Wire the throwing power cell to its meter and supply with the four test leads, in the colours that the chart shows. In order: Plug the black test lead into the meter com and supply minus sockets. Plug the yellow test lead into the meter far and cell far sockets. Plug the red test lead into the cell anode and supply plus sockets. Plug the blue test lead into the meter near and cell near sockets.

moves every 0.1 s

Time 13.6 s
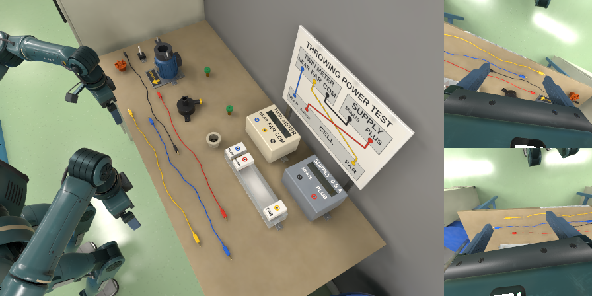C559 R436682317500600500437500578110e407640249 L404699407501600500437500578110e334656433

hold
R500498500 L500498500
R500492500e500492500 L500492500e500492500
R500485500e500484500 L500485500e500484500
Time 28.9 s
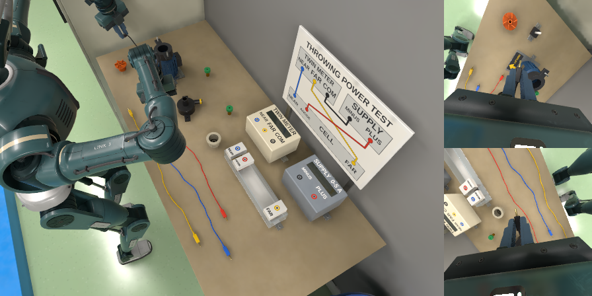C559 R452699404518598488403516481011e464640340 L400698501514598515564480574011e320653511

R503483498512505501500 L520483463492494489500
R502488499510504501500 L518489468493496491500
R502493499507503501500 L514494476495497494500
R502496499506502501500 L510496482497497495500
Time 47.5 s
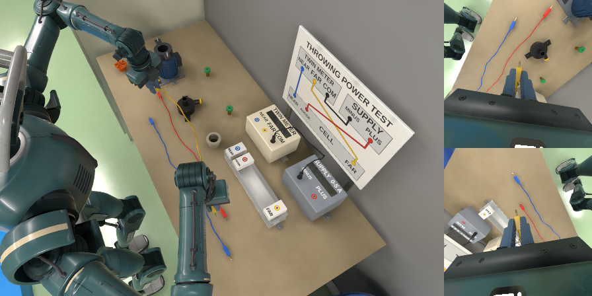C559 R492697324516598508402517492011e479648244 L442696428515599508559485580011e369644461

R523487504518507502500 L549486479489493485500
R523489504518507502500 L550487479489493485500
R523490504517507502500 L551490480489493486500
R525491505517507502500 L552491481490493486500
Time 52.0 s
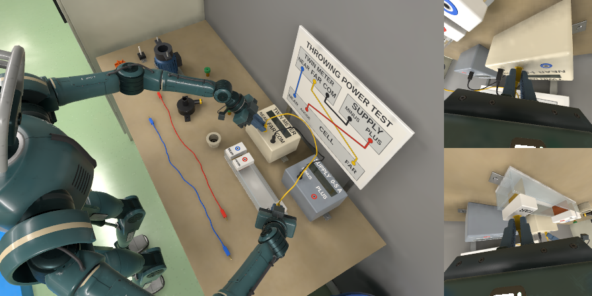C559 R540738339521569569404500528011e481675249 L535731412570568479528500596011e424680424

R499519499498500501500 L499519500500500502500
R499522499498500502500 L499521500
R499524499 L499524500
R503504501499500501500 L503504501500500502500
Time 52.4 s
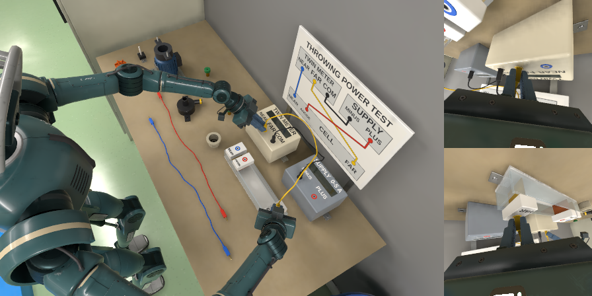C559 R540738339522567571404501529011e481676249 L536731412572566479528500596011e423681424

hold
hold
hold
hold
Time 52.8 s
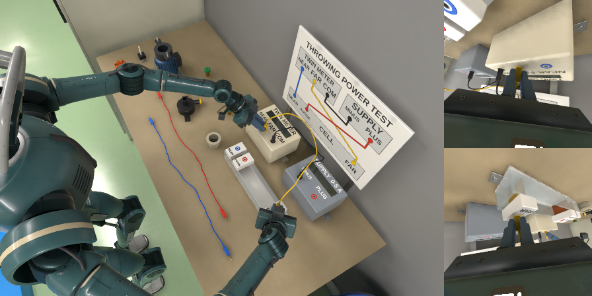C559 R540738339521569570404500528011e481675248 L536731412571568479528501596011e423680425

R503501500 L502502501
R503500500 L502500501
R503499500
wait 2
R500500500500500500500 L500501500500500500500
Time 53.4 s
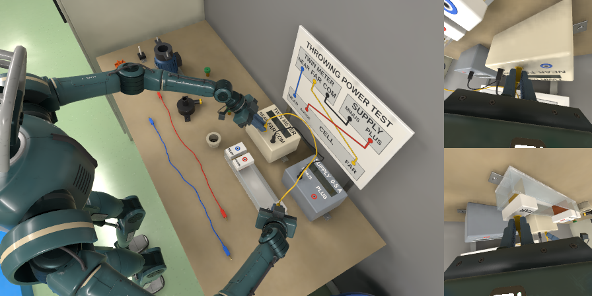C559 R540738339520569570404500528011e481675248 L536731412570568479528501596011e423680425

hold
hold
hold
R501501500500500500510 L501501500500500500510
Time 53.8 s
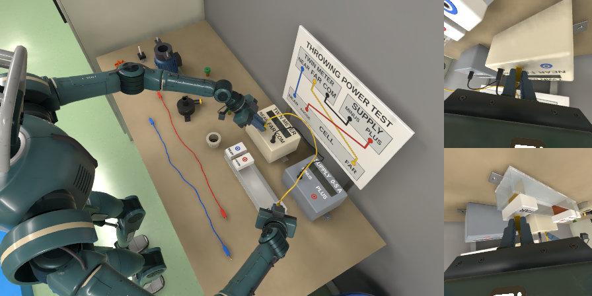C559 R540738339520569570404500528011e481675248 L536731412570568479528501596011e423680425

hold
hold
R499500500
R499496498 L498497501
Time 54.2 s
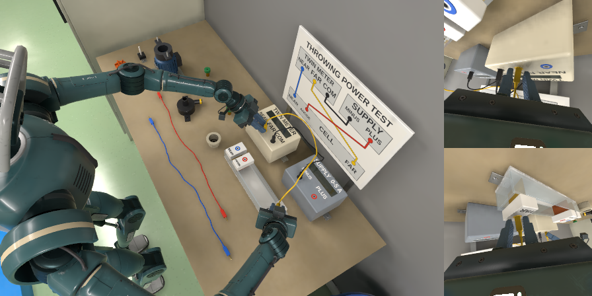C559 R540738339520569570404499528021e481675248 L536731412570568479528501596021e423680425

R498486493500500499500 L494491503500500499500
R495476488498500499500 L487486507502500501500
R491470486493498499500 L478484511505502505500
R487472488489496499500 L471484514507505509500
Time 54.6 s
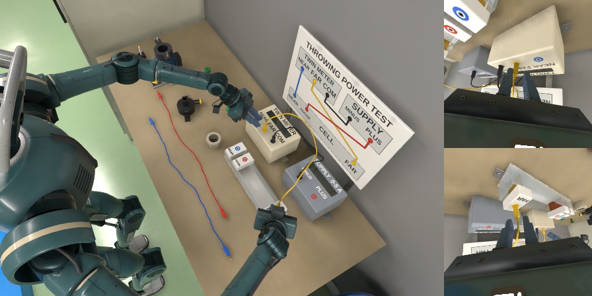C559 R537728334520573565404503526021e479670243 L529725416567572481530497595021e419676433

R486478492485494499500 L468487517509506512500
R485483495483494499500 L466490519511506513500
R484487498483494499500 L463492521511507514500e487478517
R484492500483494499500 L460495522511507514500
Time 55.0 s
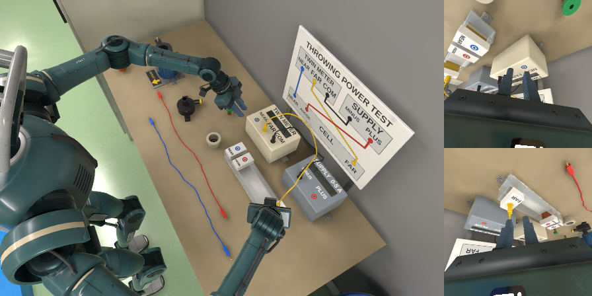C559 R531721332517586547402510516021e479663243 L513721424550585488540489591021e413667442

R483495502482493498500 L457497524511507514500
R482497504482493498500e510488516 L456500526511506515500
R481499505483494499500 L454501527511506515500
R480503505483494499500 L452503528511507514500
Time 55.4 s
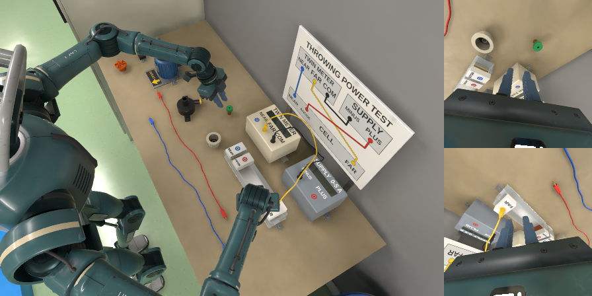C559 R523720333516595525401516503021e483658250 L494721435532595499551484585021e405661448

R479506505482494499500 L450505529511507514500
R480507506482494498500e507497515 L450507529511507515500e479490513
R480509506483494498500e505501512 L451508529511506515500e480490511
R480511506483494499500e510492532 L452510528511506514500e478494510
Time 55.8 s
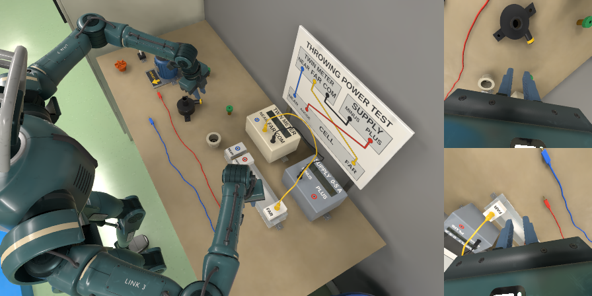C559 R514723335518598502402518489021e487657259 L473724447512598513562482576021e395657454

R481512507482494499500e509490536 L452511528510507514500e480496510
R482512507483494499500e508496537 L452512528510507514500
R481516504483494499500e506503536 L453514527511506514500
R482517504483494498500e504503537 L455515526511506514500
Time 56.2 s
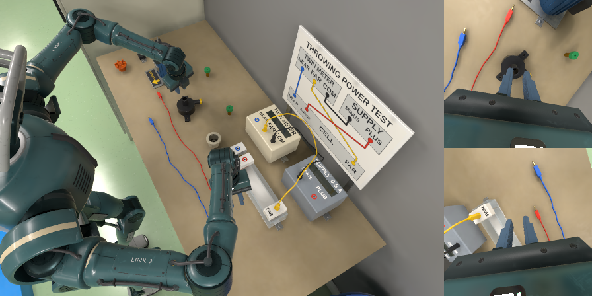C559 R506729337521595478404516476021e491655275 L453729459495596528572484567021e386656458

R482518504483494498500 L457516525511506514500
R484517504483494499500 L460516523511506514500
R485518503482494499500 L464517521511507514500
R487520502482494499500 L468518519511507514500e500505501
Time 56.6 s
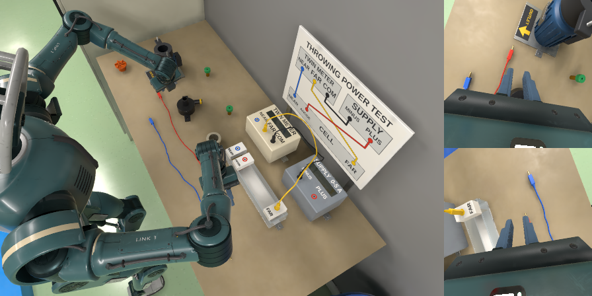C559 R499737339526586457407510464021e491659292 L436737468479587545581490557021e381658460

R489520502483494499500 L472518516511506514500e506505498
R491520501484494498500 L477518513511506513500
R493517500486494498500 L485517509510505511500
R496514500489495499500 L490514505508504509500
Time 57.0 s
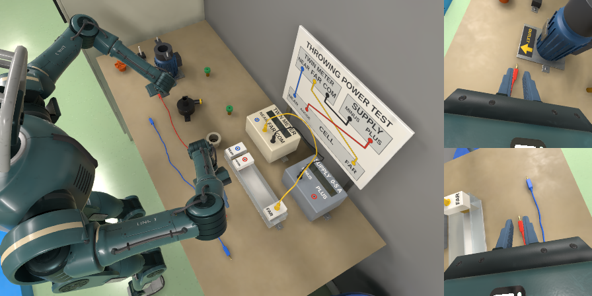C559 R495745339533574441411503455021e488665306 L428744474469574559587497550021e384661459

R498513500493497499500 L494512503505503506500
R498511500496499500500 L497510502503502503500
L499506500
R500502500
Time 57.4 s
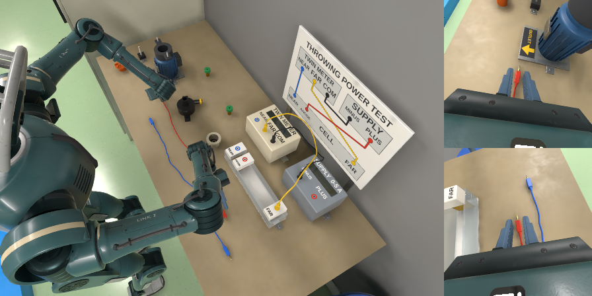C559 R495748339534571438412501453021e486669310 L426748474467571563588499548021e387664458

hold
hold
R502504500 L501504503500501501500
R504509500 L501508505499502501500
R504514500 L501512504499502501500e497511500
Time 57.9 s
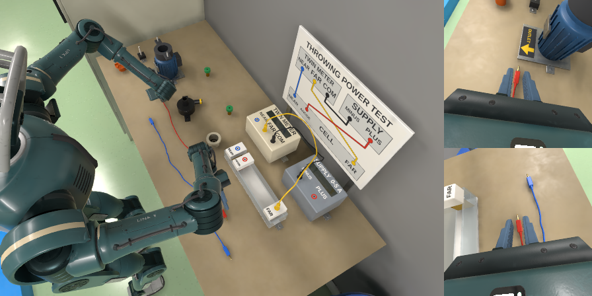C559 R496750339534571438412501453021e486670311 L426749475467571563589500546021e387665458

R503515500499500500500 L501514503e498514499
R501514500 L500514502500501500500
R500512500 L501512500
R500510500 L500508500
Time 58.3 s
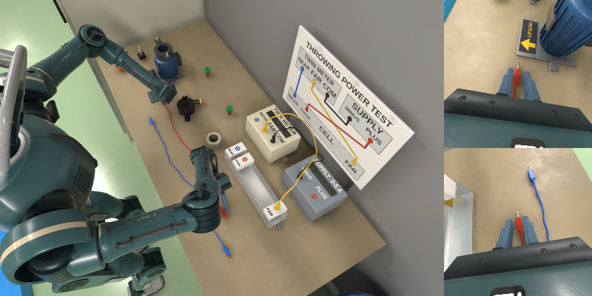C559 R496756339533570437412500453021e484674312 L427755476468571563589500545021e387670457

R500507500 L500505500
L500503500
L500502500
hold
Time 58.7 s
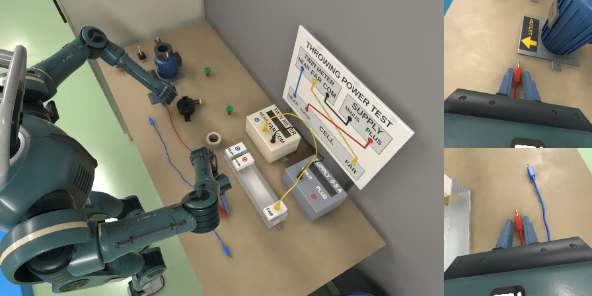C559 R496757339534570437412500453021e484675313 L427757476468571563589500545021e388671457

hold
R500502500501500500479 L500500500500500500479
hold
hold
hold
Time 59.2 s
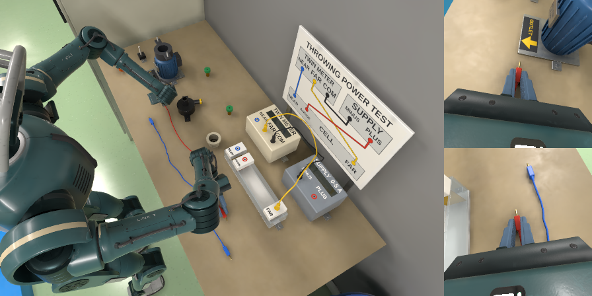C559 R496757339533570437412500453012e484675313 L427756476468571563589500545011e388671457

R501500500 L501498500
R501489500501500500500 L501488499499500500500
R501475501503501500500 L501476498498499498500
R500461501507503500500 L502462497496497495500
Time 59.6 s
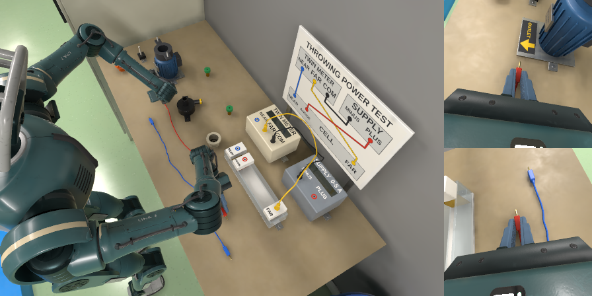C559 R497753340533572439411501454011e486672310 L427751475469572562589500545011e386668458

R499452501511505500500e512464475 L503453495493495492500
R500448501512506501500 L505449493492494491500
R501447501513506501500 L506448491492494490500
R502449500513506501500 L508450488492495490500e482478503
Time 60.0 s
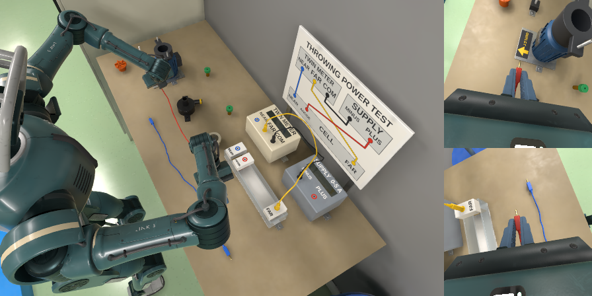C559 R497731340528582450408508461011e490657298 L429730473475582552585493552011e375658461

R503449499513507500500 L510450485491495490500e486477501
R504450498513507500500 L512451482491494490500
R506452498513506500500e498477470 L514453479491494491500
R508455497513506500500e497479472 L517456475491495491500
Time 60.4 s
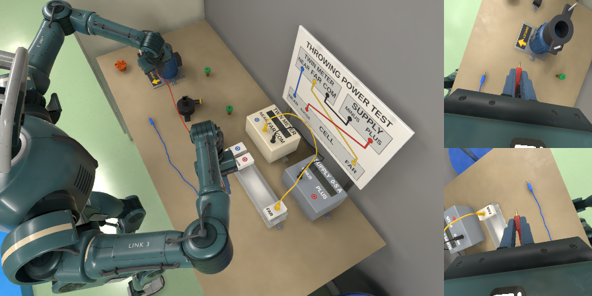C559 R498710339524590465405515473011e490646285 L434709465485591539579488560011e370650462

R510458496513506500500e496484472 L520459471491495490500
R512463495513506501500e494486471 L523463467491494489500
R514467495514506501500e494491472 L526467463491494489500
R516472495514507500500 L529473460491494490500
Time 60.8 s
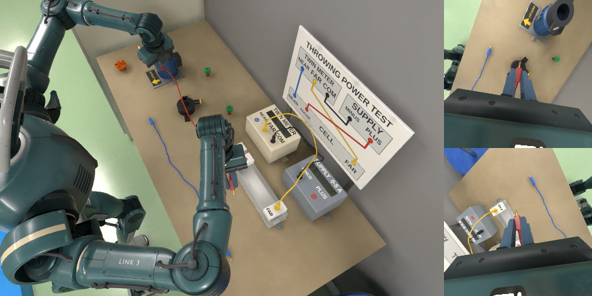C559 R503693338521596482403518485011e488640272 L443693451497597526572484568011e374644460

R519477494514507500500 L531478458491494490500
R522482494514507500500 L533483457491495489500
R523486495514506500500 L533487457491495489500
R524489496514506500500 L535491456491494489500
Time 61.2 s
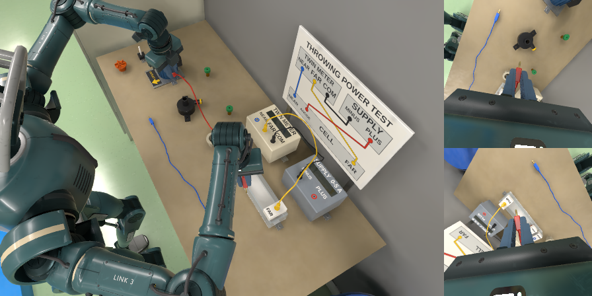C559 R512685335519598500402519499011e486641262 L457684432511599513563483575011e384641457

R526492497514507500500 L536493456491494489500e525496489
R530494498514507500500 L538494456491495489500e525497488
R532494500514506500500 L538495458491495489500e524499488
R535495503515506499500 L540498459491494488500
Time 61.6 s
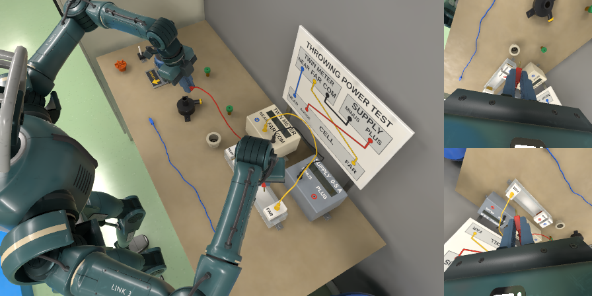C559 R525682335519596518402517512011e485644257 L473682414525597501554485583011e396640451

R538496504515507499500 L542499461491494488500
R542499506514507500500 L543502462491495489500
R544502509514506500500e505506510 L543505465491495489500e525507483
R547508511514506499500 L544511467491494488500e524510483
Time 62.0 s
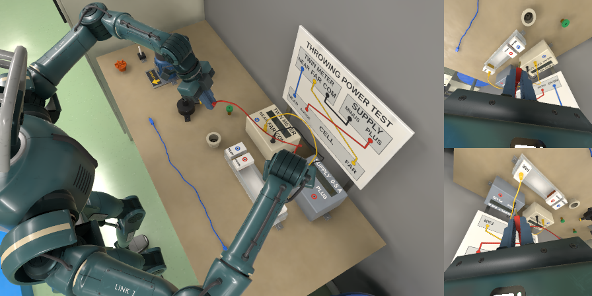C559 R542681337522591536404513525011e486647258 L491682397540591491545488589011e408643444

R547515512514507499500 L543518470491494488500e523517484
R544525513514507499500 L540528476491495489500e518523488
R539534513514507499500 L535537482492495489500
R531541511513506500500 L527544488492494489500
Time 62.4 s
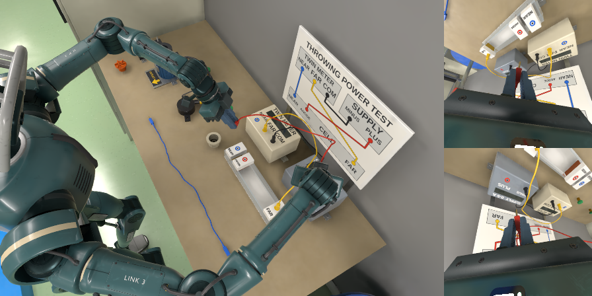C559 R561691343526581552407507536011e489655266 L508693386555582484536494593011e416651438

R523546508513506500500 L520548493492495489500
R516550506511505499500 L514552497493496490500
R511551505509504499500 L510553499495497493500e498534499
R507547505 L506548501497498496500e499527497
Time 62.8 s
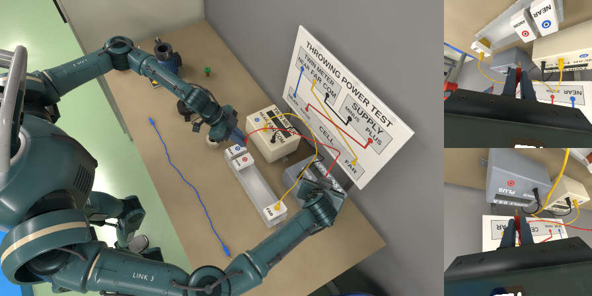C559 R569712346530572562410500544011e489668269 L515714384567572480529500596011e417666437

R504540503502501500500 L503541502e501521495
R501529502 L501531501
R500522500 L500522501
R500511500 L500511501
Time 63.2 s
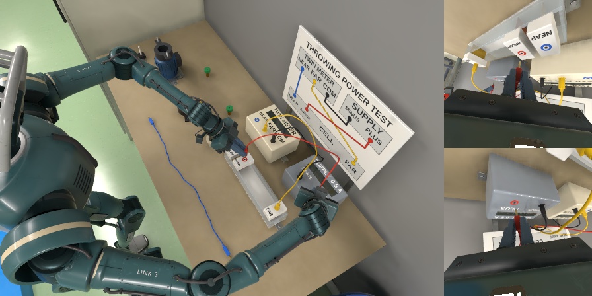C559 R570725346531571563410499544011e489675273 L516728384568571479528501596011e417674435

hold
hold
hold
R500501500 L499501500
R500502500499500500500 L499503500
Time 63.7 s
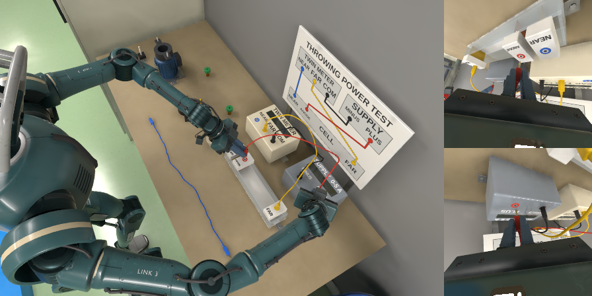C559 R570727346531571563410499544011e489676273 L516729384568571479529501596011e417675435

R500504501 L499505500
R500504501 L499505500500501500500
R500505500 L500505500
R500505500500499500500 L500506501
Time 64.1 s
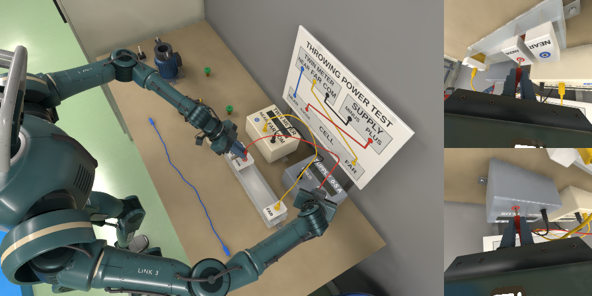C559 R570728346531571563410500544011e489676274 L516731384567571479529501596011e417676435

R500505500 L500506500
R500505500 L500506500
R500506500 L500506500
R500508499 L499506500
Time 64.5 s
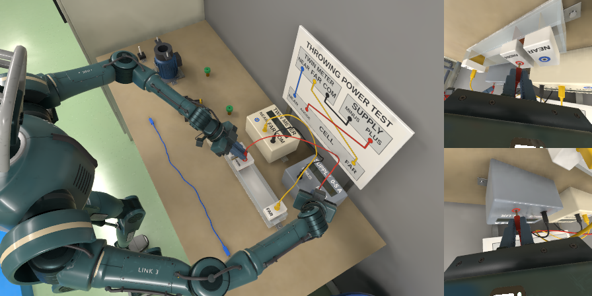C559 R570730347531571564410500544011e488678275 L516733384568570479529501596011e417677435

R499509499 L499507500
R499509499 L499509500
R499511499 L499511500
R499509499 L499509500
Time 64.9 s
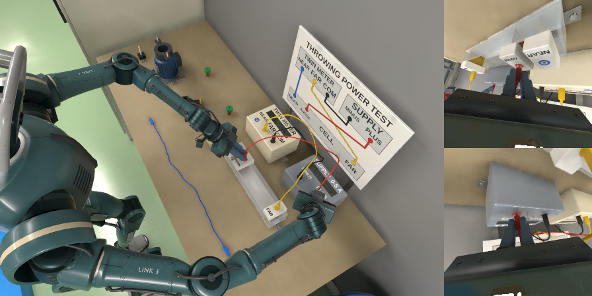C559 R570732347531570564410500544011e488679276 L516735384568570479529500596011e417678434

R499511499499500501500 L499511500
R499513499 L499513500
R499515499 L499515500
R500517499 L499517500500500502500
